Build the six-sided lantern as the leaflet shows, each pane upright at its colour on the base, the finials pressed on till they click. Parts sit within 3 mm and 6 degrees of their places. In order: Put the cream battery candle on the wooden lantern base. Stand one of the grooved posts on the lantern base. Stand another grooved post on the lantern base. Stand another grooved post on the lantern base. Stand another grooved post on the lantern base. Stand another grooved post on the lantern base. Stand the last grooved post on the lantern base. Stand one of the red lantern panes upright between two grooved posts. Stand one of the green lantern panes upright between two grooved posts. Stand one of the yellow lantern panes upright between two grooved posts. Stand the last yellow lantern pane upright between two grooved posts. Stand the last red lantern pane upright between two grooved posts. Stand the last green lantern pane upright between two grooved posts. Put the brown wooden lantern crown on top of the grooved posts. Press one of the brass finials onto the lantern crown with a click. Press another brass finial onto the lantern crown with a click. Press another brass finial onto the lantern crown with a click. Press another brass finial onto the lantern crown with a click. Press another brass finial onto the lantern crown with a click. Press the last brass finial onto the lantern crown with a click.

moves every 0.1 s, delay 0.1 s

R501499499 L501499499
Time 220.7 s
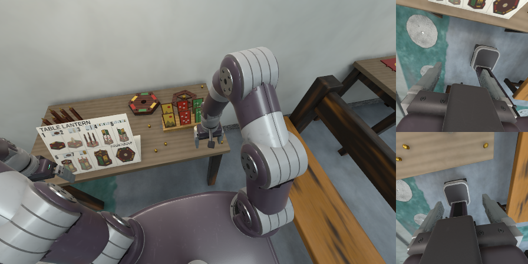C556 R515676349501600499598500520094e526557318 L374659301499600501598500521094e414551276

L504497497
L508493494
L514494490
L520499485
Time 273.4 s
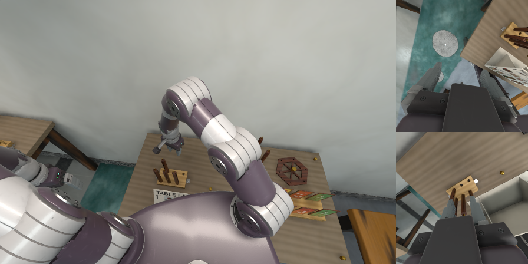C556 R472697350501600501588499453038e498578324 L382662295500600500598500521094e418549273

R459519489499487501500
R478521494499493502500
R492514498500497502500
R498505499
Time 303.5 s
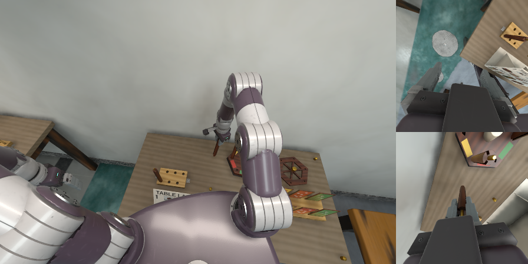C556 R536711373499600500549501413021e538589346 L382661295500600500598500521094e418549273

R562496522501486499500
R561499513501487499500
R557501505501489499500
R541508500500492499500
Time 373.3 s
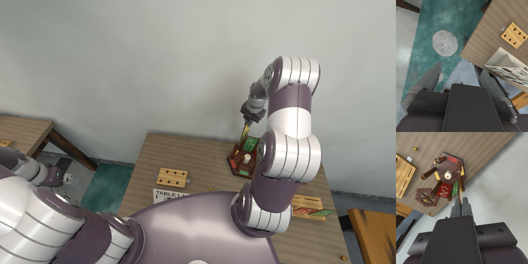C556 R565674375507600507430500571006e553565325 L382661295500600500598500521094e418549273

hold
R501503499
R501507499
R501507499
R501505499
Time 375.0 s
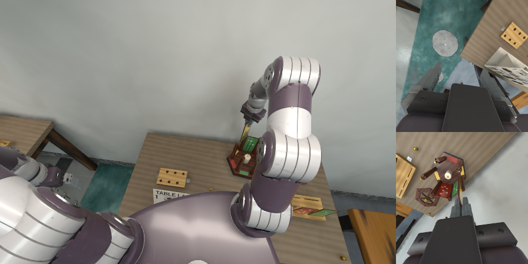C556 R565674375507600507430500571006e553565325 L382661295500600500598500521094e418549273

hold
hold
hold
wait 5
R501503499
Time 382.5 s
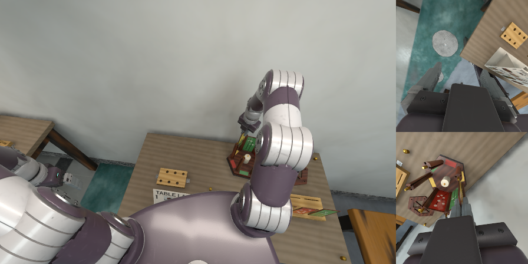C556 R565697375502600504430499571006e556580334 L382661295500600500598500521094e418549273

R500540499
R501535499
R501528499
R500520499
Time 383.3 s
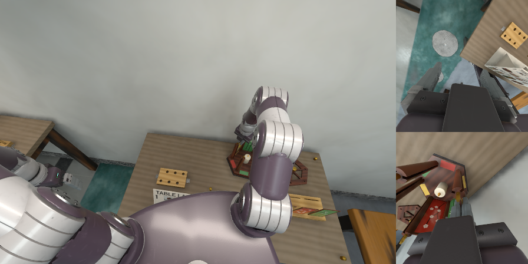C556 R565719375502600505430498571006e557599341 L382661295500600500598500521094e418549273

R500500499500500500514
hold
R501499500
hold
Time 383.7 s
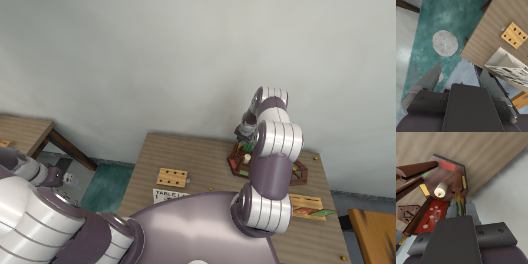C556 R565719375502600505430498571020e557599341 L382661295500600500598500521094e418549273

hold
hold
R500486499500500500506
R500474498
R501472496500501500500
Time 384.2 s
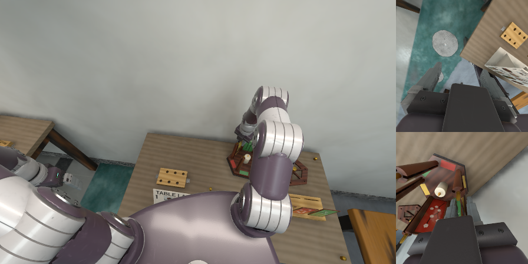C556 R565717375502600505430498571026e557597341 L382661295500600500598500521094e418549273

R504477492500502500500
R512481478500507500500
R520484462500512501500
R526485451499515501500
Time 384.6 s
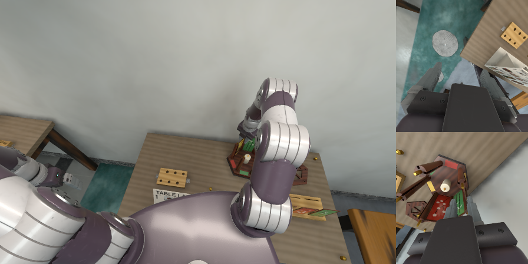C556 R567707371503600505433498574026e559587337 L382661295500600500598500521094e418549273

R529486445499517501500
R530489442499518501500
R530492441498518501500e526486469
R531495441498518501500e527491468
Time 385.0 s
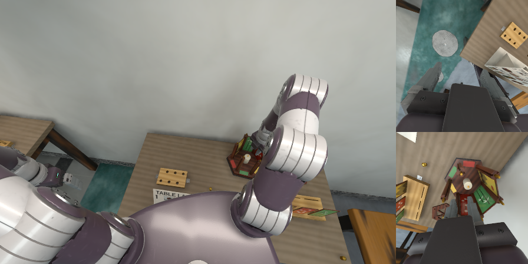C556 R578701350502600505453497588026e567577326 L382661295500600500598500521094e418549273

R531498441498518501500e529494468
R531502441498518501500e531499468
R531507441498518501500e528504463 Le500499500
R531511440498518500500e525510459 Le500499500
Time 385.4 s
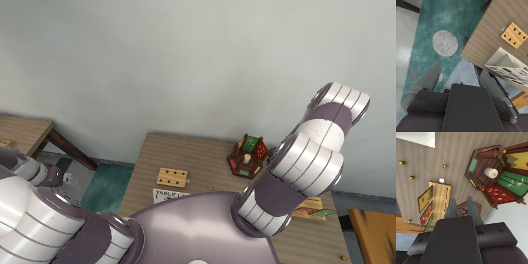C556 R591700326501600503477498597026e579574312 L382661295500600500598500521094e418549273

R530514440498518500500e524513459 Le500498500
R529519442498517500500e525518461 Le500498500
R527523447498516500500e523523464 Le499499500
R519524462499511500500e519524475 Le500499500
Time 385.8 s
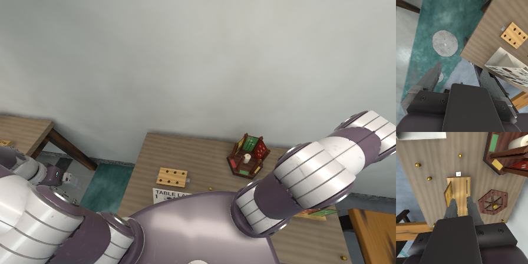C556 R603705302500600501503499600026e589579295 L382660296500600500598500521094e418548273

R511522477499507499500e513521486 Le500499500
R505514489
hold
hold
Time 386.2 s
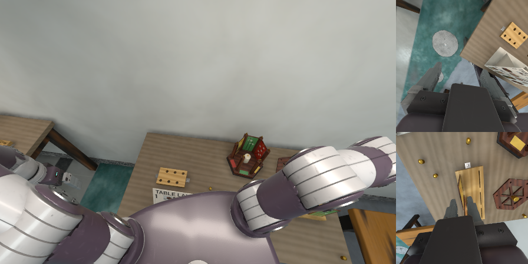C556 R608714292500600500515500599026e595587288 L382660296500600500598500521094e417548274

hold
hold
hold
hold
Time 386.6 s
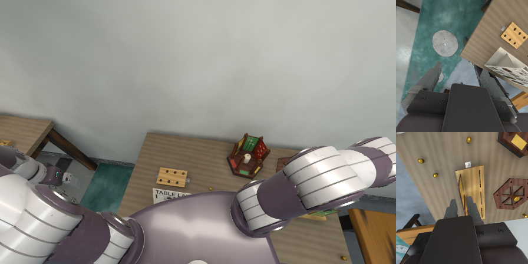C556 R608714291500600500515500599026e595588287 L382660295500600500598500521094e417548274

hold
hold
R500500501
hold
hold
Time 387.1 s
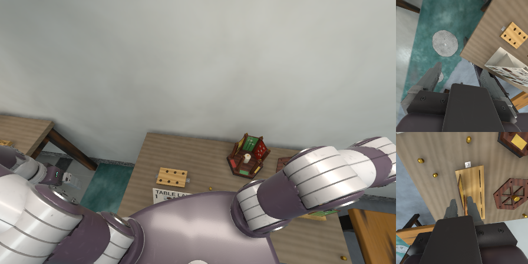C556 R608714292500600500515500599026e595588288 L382660295500600500598500521094e417548274

hold
R499511500
R498523501e501524501 Le500499500
R498528501
R499524500500499500500
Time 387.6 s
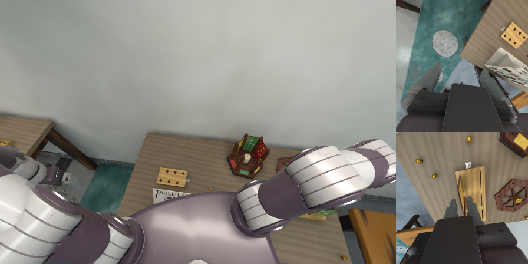C556 R608719292500600500515500599026e596593288 L382660296500600500598500521094e417548274

R500515500e497516499 Le500499500
hold
hold
hold
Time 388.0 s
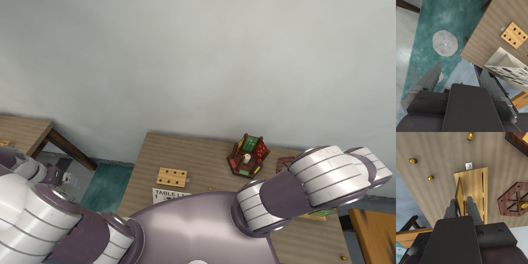C556 R608726292500600500514500599026e595600288 L382660295500600500598500521094e417547274

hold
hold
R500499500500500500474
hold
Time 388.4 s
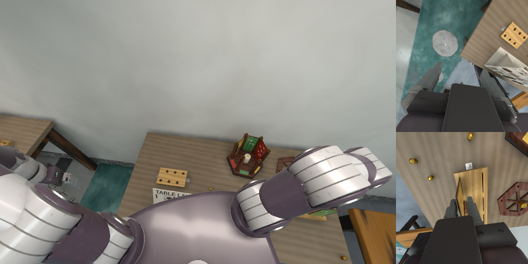C556 R608726292500600500514500599026e595600288 L382660295500600500598500521094e417547274

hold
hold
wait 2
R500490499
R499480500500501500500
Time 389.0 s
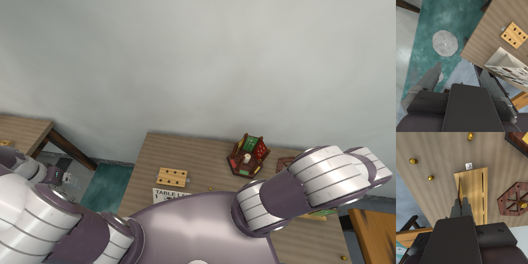C556 R608726292500600500514500599006e595599288 L382660295500600500598500521094e417548274

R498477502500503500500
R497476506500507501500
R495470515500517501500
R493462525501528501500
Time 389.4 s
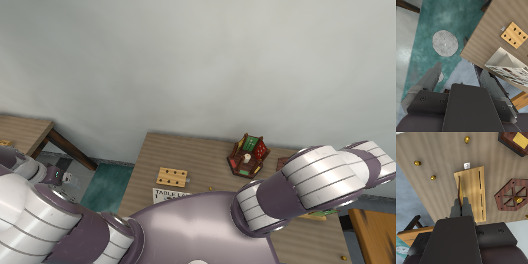C556 R607717293500600500519500598008e592591288 L382660296500600500598500521094e417548274

R490458531501534501500
R488458533500536501500
R488459534500537501500
R489460534501537501500
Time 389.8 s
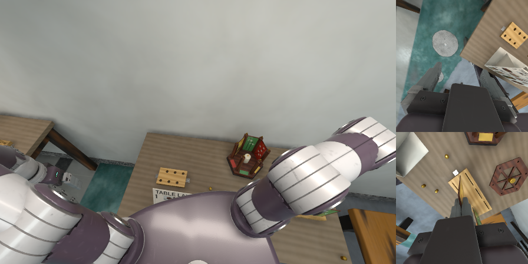C556 R604700305501600500561500580006e583577294 L382660295500600500598500521094e417547274

R489463533501537502500
R489466533501537502500
R489469533501538502500
R489472533501538501500
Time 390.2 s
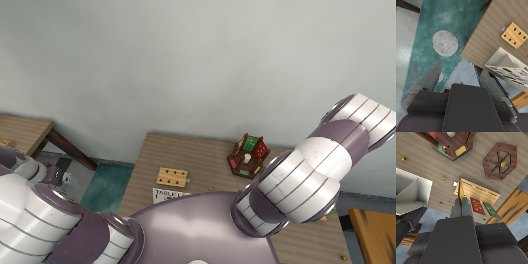C556 R600684319501600500593499537006e573566297 L382660295500600500598500521094e417547274

R490474533501537501500
R489477533501537502500
R489480533501537502500
R490482533501537501500
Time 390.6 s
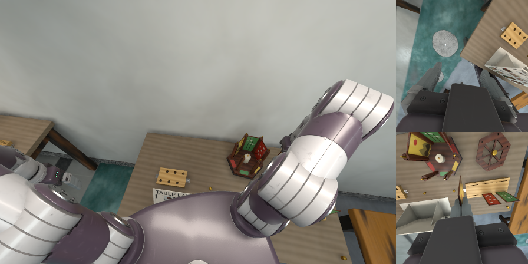C556 R595673333500600500599500483006e567561300 L382660295500600500598500521094e417547274

R491485532501536501500
R491490529500532501500
R494498520500522501500
R497505510501512500500
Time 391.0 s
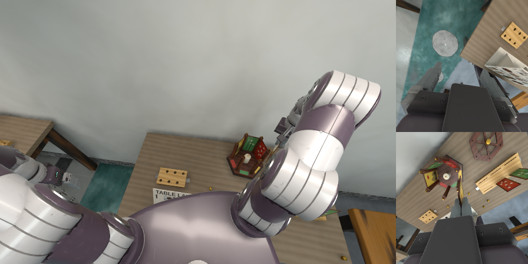C556 R592668346500600499577500437006e565560305 L382660295500600500598500521094e417547273

R499505503
R500502500
hold
hold
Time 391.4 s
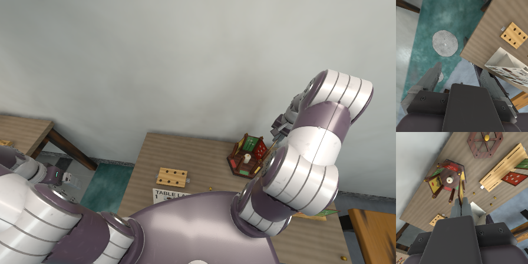C556 R591669349500600500570500429006e565562307 L382660295500600500598500521094e417547273

hold
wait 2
R501499498
hold
hold
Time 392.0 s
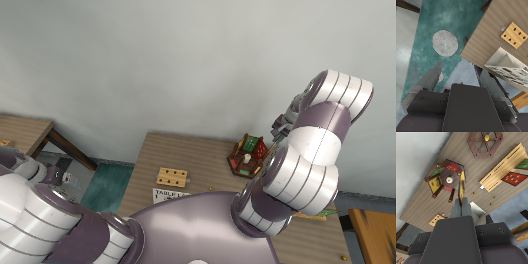C556 R591669348500600500570500429006e565562307 L382660295500600500598500521094e417548273

hold
hold
hold
R500499499
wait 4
R498504500
R497509501
R498511500
R499511500
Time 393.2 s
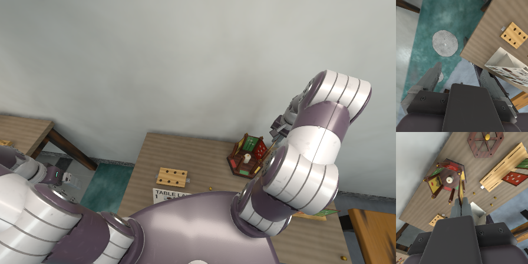C556 R590671349500600500570500429006e565563308 L382660295500600500598500521094e417548273

R500508500
R500505499
R500504499
R500503499
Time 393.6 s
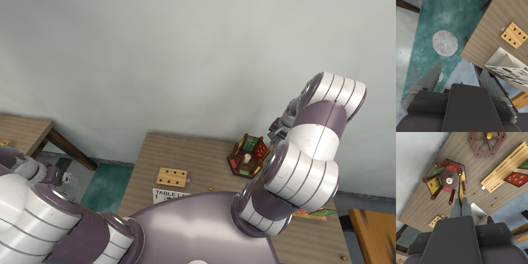C556 R590675349500600500570500429006e566565310 L382660295500600500598500521094e417547273

R500502499
hold
hold
hold
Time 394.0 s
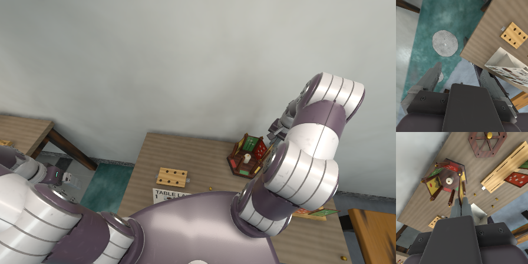C556 R590676349500600500570500429006e566565310 L382660295500600500598500521094e417548273

R501510499
R501523499e505517507 Le500499500
R501534499
R501540500
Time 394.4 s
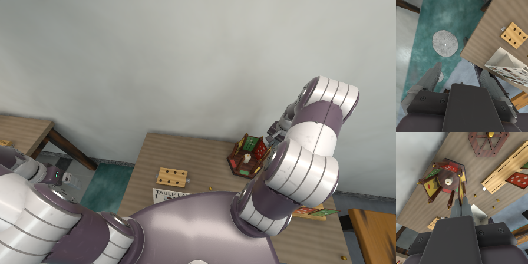C556 R590683349500600500570500429006e567569312 L382660295500600500598500521094e417547274

R500543500
R500543499
R500542499
R501541499
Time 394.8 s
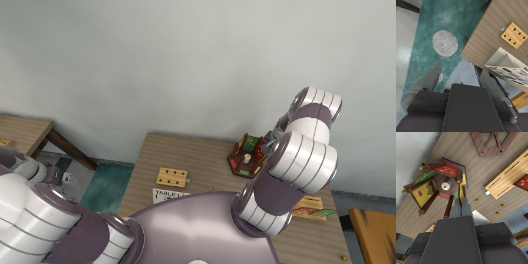C556 R590701349500600499570500429006e571581319 L382660295500600500598500521094e417547273

R500535499
R500527499
R500518499
R500512499
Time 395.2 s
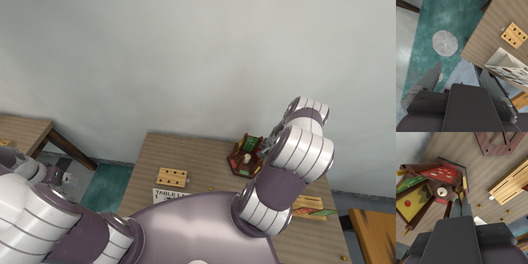C556 R590715349500600500570500429006e574593323 L382660295500600500598500521094e417547273

R500506499
R500502499500501500500
hold
hold
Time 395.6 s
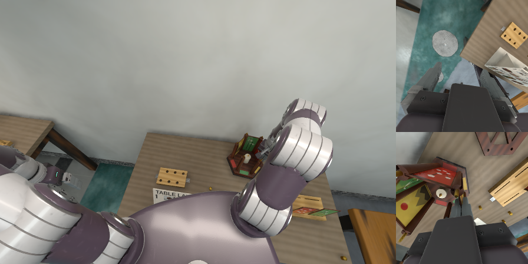C556 R590717349500600500570500428006e575596325 L382660295500600500598500521094e417547274

R500501499500500500514
hold
hold
hold
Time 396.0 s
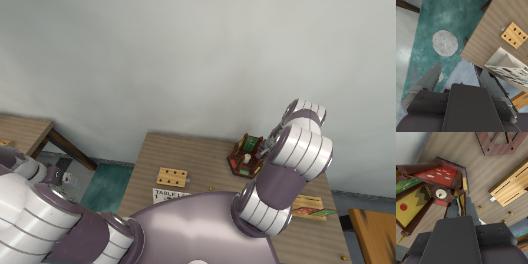C556 R590718349500600500570500428020e575596324 L382660295500600500598500521094e417547273

hold
hold
R500487498500500500506
R500476498
R501473498
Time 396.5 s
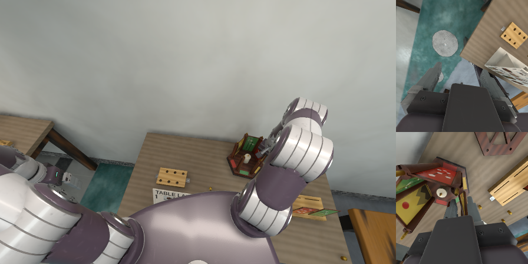C556 R590714349500600500570500428026e575595324 L382660295500600500598500521094e417547273

R502477496500501500500
R510485485500506500500
R519493472500512501500
R527499461500516501500
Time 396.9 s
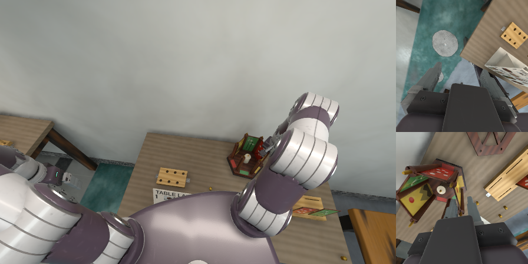C556 R593707345500600500565500424026e575587320 L382660295500600500598500521094e417547273

R532501454500519500500
R534503450500521500500
R535503449499521500500
R535503450499521499500
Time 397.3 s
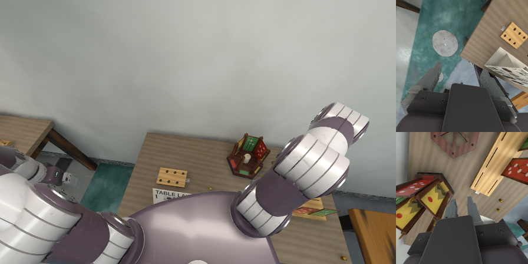C556 R605707326499600501542502409026e584585309 L382660295500600500598500521094e417547274

R534503450499521499500
R534503450499522499500
R534504450499522499500
R533506451499521499500
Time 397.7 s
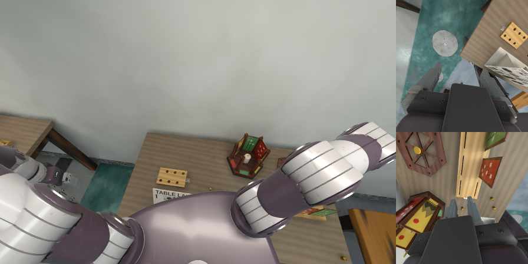C556 R620709306499600501512501401026e594587296 L382660295500600500598500521094e417547274

R531508454499519500500
R524510465499514500500
R515511477499509499500
R507507489
